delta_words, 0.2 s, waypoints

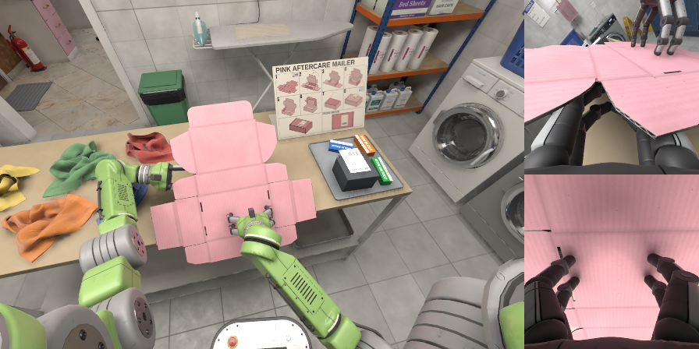R -40 657 344, -15 74 66, -97 0 -23, 103, tips 19 -60 147, 18 59 147, -18 60 147, -18 -60 147. L -211 595 454, 95 28 11, -10 65 -76, 0, tips 18 7 145, 18 -3 145, -18 -5 145, -18 5 145. Base. Head -3 52. Camera 1509, 0 78 62, 100 0 0

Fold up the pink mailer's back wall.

R left 8 up 16 away 35 tipaway 1 close 14t499502501i500498501m500501500r500501500 L left 1 down 5 away 6 tipaway 2 cw 4t500481491i500525484m500527485r500473485 B500500500 E501500
